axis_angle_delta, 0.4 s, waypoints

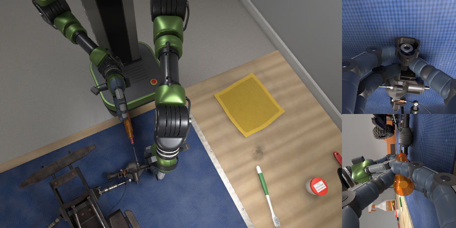R 579 -156 57, 98 -15 -12, -13 -9 -99, 2, tips 0 -11 144, 12 0 144, -12 17 145. L 745 -137 28, -15 -28 -95, 98 -14 -12, 9, tips 0 20 144, 12 -9 145, -12 -4 145. Camera 847 -165 722, -30 21 -93, 44 90 6

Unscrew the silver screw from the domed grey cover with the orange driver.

right position: 0.0 -0.2 -0.3; rotation: 0.98 -0.15 -0.11 49.9; gripper: 0.0; thumb: 0.0 2.0 -1.0; index: 0.0 0.3 0.2; middle: 0.0 -3.5 -2.1
left position: 0.0 0.0 -0.1; rotation: 0.60 0.59 -0.54 0.2; gripper: 0.0; thumb: 0.0 -3.4 -1.9; index: 0.0 3.3 -2.3; middle: 0.0 2.2 -1.3
